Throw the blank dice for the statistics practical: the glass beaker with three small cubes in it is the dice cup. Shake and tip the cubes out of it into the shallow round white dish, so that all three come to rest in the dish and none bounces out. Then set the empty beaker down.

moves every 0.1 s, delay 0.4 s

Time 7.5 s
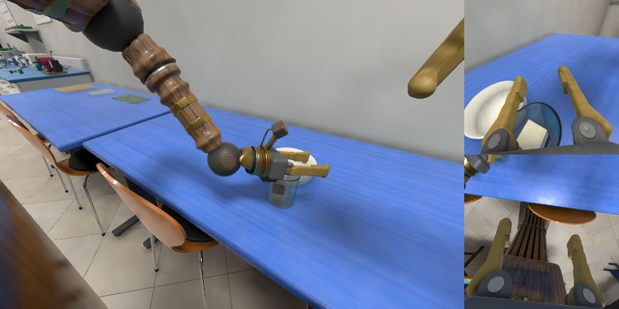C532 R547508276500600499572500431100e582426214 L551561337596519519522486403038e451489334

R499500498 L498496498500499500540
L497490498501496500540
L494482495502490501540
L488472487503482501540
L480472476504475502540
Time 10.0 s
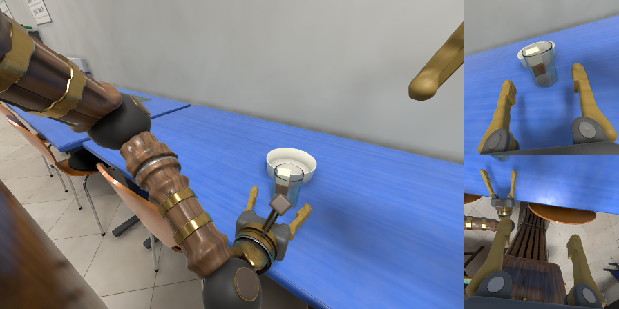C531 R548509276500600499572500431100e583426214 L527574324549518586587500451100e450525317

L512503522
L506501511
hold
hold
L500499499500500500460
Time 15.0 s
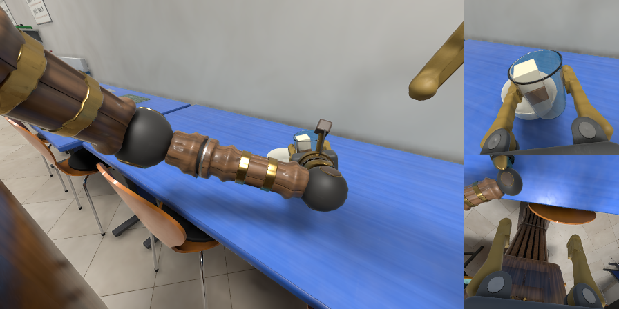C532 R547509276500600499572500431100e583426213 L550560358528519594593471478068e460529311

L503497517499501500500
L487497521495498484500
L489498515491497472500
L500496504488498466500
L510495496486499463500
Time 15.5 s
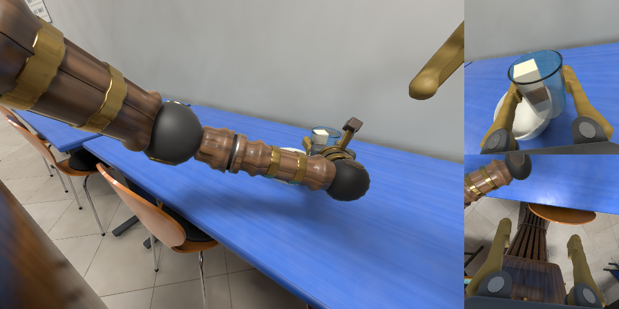C532 R547508276500600500572500431100e582426214 L563560363528519594596501472068e474526308

L513495492486500463500
L513502492486500463500
L511509493485500462500
L509510494485500462500
L507508495485500462500
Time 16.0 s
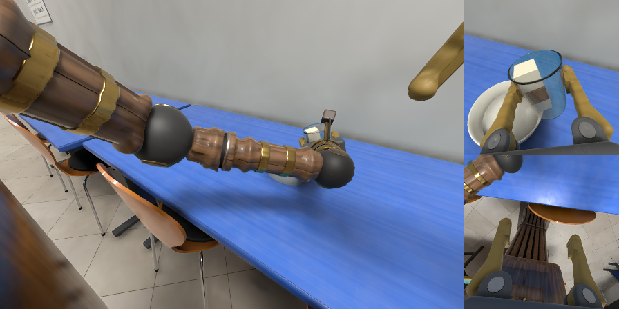C532 R548509276500600499572500431100e583426213 L564560366534521592587455478068e470528308

L504504496485500462500
L501503497485500462500
L498501498486501464500
L496499499487500466500
L495498499488500469500
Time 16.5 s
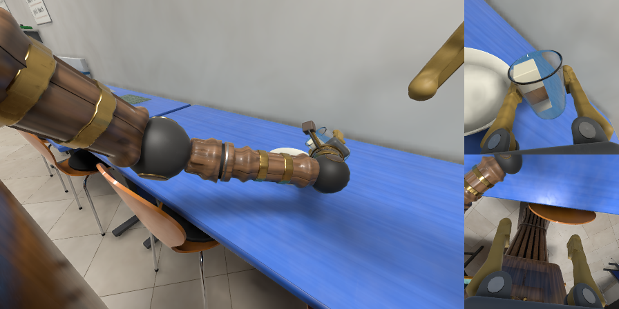C532 R548509276500600499572500431100e583426213 L568563365545519587551414493068e469532305

L495496500489500472500
L494496500491500475500
L493495501492500477500
L492494500492500479500
L492492501492500479500
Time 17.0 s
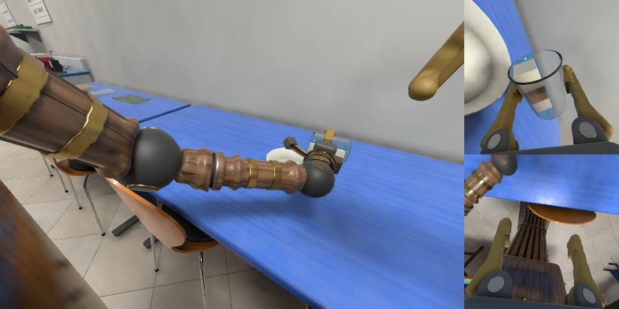C532 R548509276500600499572500431100e583426213 L568564365552513584506401511068e465535303

L492487501492500479500
L492484502492500479500e503495506
L492482501492500480500e503492510
L492481501493500482500
L494486500496500487500
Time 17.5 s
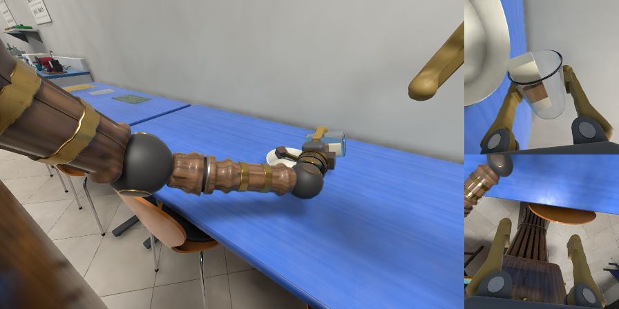C532 R548509276500600499572500431100e583426213 L565562366555506583476406523068e462537302

L495491500498500493500
L497496499
hold
hold
hold
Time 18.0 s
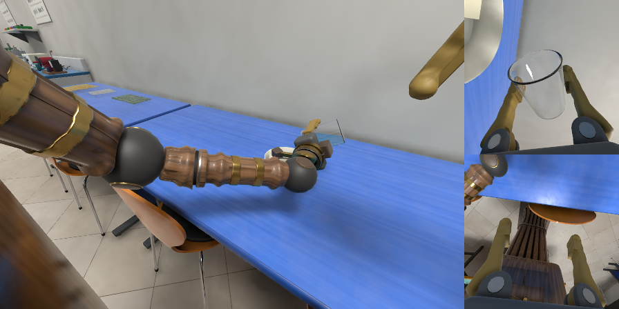C532 R548508276500600499572500431100e583426213 L563556367556501583456415531068e458535305

L497496497502501506500
L494494496505502512500
L486492493509503523500
L476491491514504532500
L467493487517505538500
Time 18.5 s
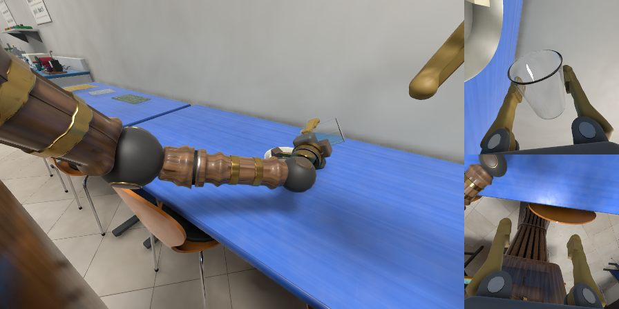C532 R548509276500600499572500431100e583426213 L563556367556501583457415530068e458535305

L461495485519506541500
L457497483520506542500
L455499482521506542500
L453499482521505541500
L452500482522505541500
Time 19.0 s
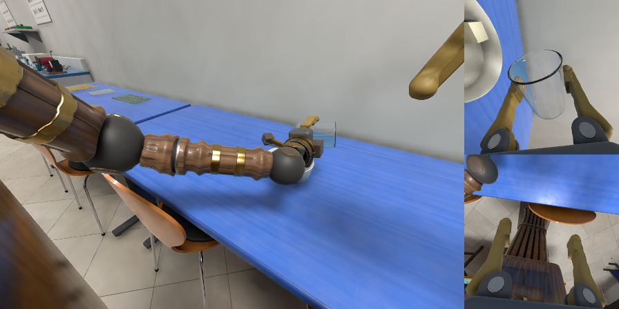C532 R548509276500600499572500431100e583426213 L554554363558511580498401514068e446531312

L451499482523505541500e475481510
L451500481523505540500
L451500481524505540500
L451501481525505539500
L452505482525506539500
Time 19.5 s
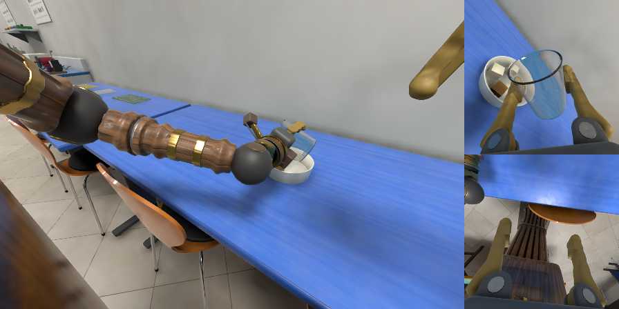C532 R548509276500600499572500431100e583426213 L535554356556520580553417484068e430521319

L453511483525506538500
L457524484524505535500e491501496
L464536486522504530500
L475545490515503521500
L487547494
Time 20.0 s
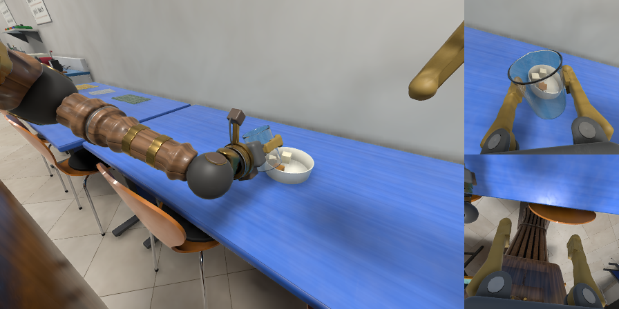C532 R548509276500600499572500431100e583426214 L516556349551521583584466457068e419514321

L494539497
L498529498501500501500
L499518498
L499510499
L499505499
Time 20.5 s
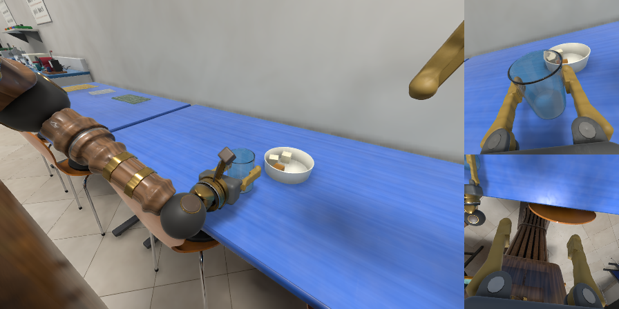C532 R548509276500600499572500431100e583426213 L507572346549518585587499450068e419519317

hold
hold
hold
L499499499500500500531
hold
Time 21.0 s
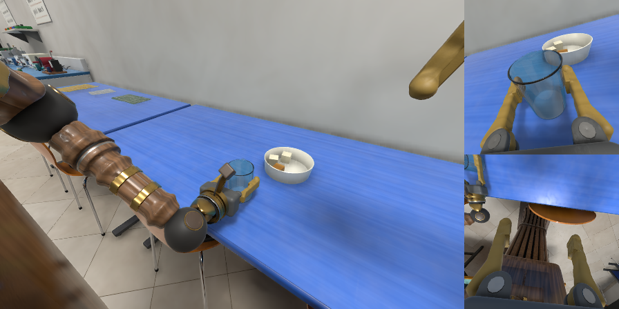C532 R548508276500600499572500431100e583426213 L507577346549517585587500450068e421521316

hold
hold
hold
hold
L498499496
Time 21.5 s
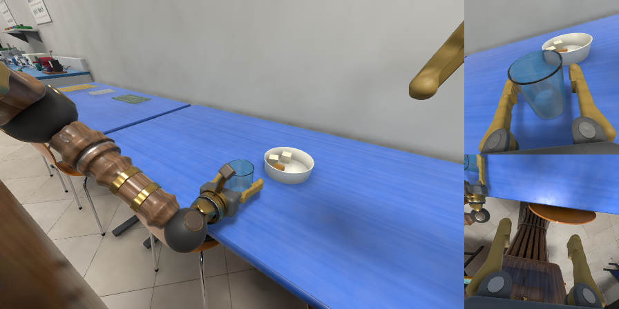C532 R548509276500600499572500431100e583426213 L506577346549518585587500450099e421521316

L496498492
L491494483
L485488473
L480482465e488498496
L477475460
L477469460
L478466463
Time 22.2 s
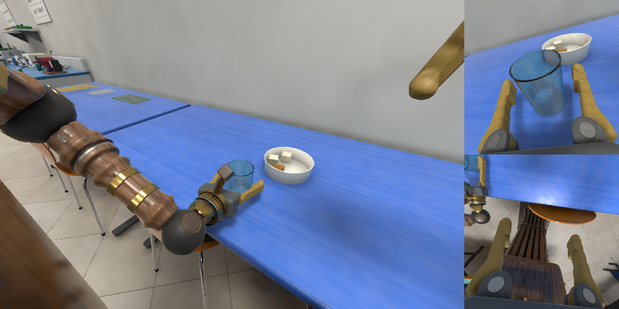C532 R548509276500600499572500431100e583426213 L505576343549518585587500450100e419521316

L482469469
L487475477
L492484485
L495491492
hold
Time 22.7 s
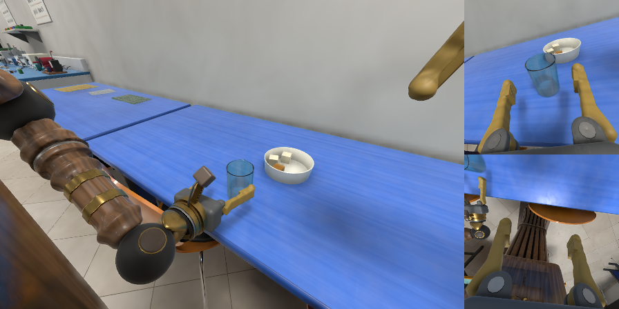C531 R548509276500600499572500431100e583426214 L496565328549518585587500450100e411518314

hold
hold
hold
hold
hold
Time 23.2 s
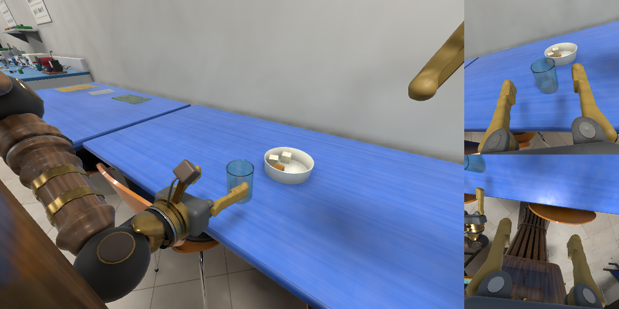C532 R548509276500600499572500431100e583426214 L494560323549518585587500450100e410517314

hold
hold
hold
hold
hold
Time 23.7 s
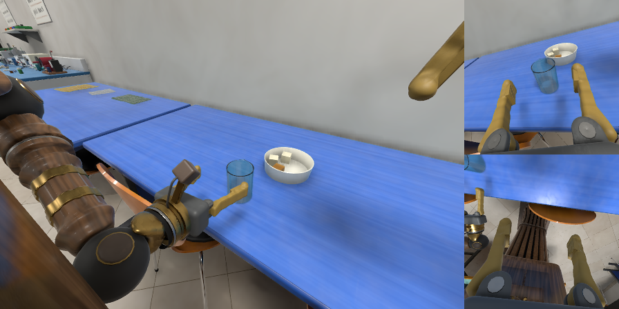C532 R548509276500600499572500431100e583426214 L494560323549518585587500450100e410517314

hold
hold
hold
hold
hold
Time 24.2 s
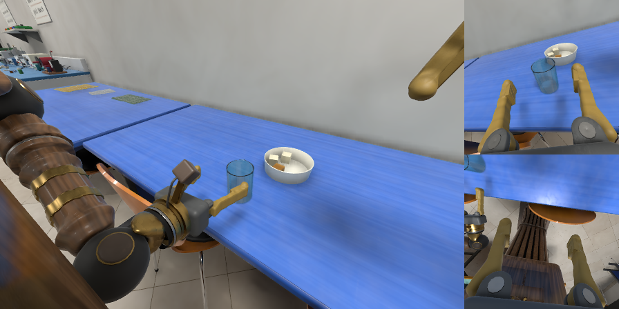C532 R548509276500600499572500431100e583426214 L494560323549518585587500450100e410517314

done
